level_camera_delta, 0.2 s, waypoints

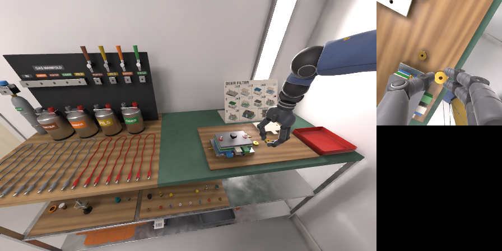R 391 422 459, -1 100 0, 51 1 -86, 17, tips 0 -20 175, 15 19 177, -15 19 177. Base. Camera 540, 0 59 81, 100 1 0

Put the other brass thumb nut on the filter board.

R506546498499535499485t500520491i500484494m500484494 B500500500
